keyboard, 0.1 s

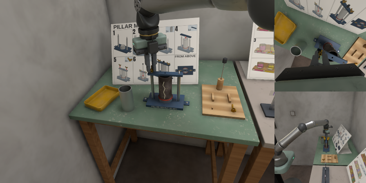R 20 303 583, 0 100 0, 96 0 26, 11. Camera 460, -6 57 82, 99 11 0

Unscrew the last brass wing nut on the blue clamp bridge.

> z31
